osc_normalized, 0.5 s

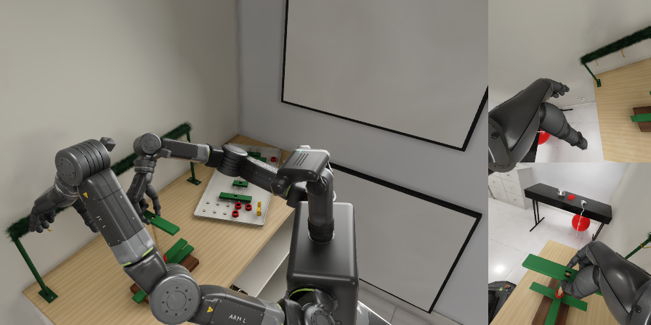R 537 -22 294, -38 17 -91, 39 92 1, 14, tips 14 27 124, 15 66 125, 7 45 62, -10 43 56, -22 42 51. L 595 203 478, 0 0 -100, -100 0 0, 96, tips 15 12 123, 21 -106 124, 4 -106 125, -13 -107 122, -28 -104 102. Base. Camera 90 654 1031, 18 -79 -58, -98 -21 -2

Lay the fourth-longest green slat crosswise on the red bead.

[-0.003, -0.001, -0.069, 0.000, 0.000, 0.000, 0.99, 0.000, 0.000, 0.000, 0.000, 0.000, 0.000, 0.000, 0.000, 0.000, 0.000, 0.000, 0.000, 0.000, 0.000, 0.000, 0.000, 0.000, 0.000, 0.000, 0.000, 0.000, -1.00, 0.000, 0.000, 0.000, 0.000, 0.000, 0.000, 0.000, 0.000, 0.000, 0.000, 0.000, 0.000, 0.000, 0.000, 0.000, 0.000, 0.000, 0.000]
